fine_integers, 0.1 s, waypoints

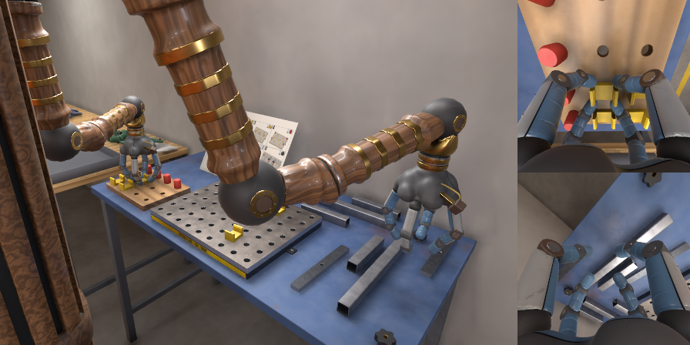R 574 -487 1005, 0 0 -100, 0 100 0, 59, tips 0 -40 179, 39 0 179, 0 40 179, -40 0 179. L 455 505 892, 0 0 -100, -72 -69 0, 45, tips 0 33 178, 31 2 178, -2 -32 178, -32 -2 178. Base. Camera -163 -663 1454, 69 61 -39, 67 -74 1
57423,-48734,100519,1,-31395,-18,5945,0,-3951,17874,3947,1,17899,6,3953,17893,-3954,3,17893,45542,50542,89156,-28891,12292,-1,4488,0,3283,17828,3124,205,17827,-157,-3165,17813,-3177,-182,17799,0,0,0

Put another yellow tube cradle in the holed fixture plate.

57445,-48741,100513,1,-31405,-16,5963,0,-3972,17967,3970,1,17922,6,3999,17919,-4000,3,17919,45564,50208,91082,-29013,12080,41,3105,0,2537,17504,2256,-117,17454,142,-2274,17416,-2275,192,17399,8,-19,-4
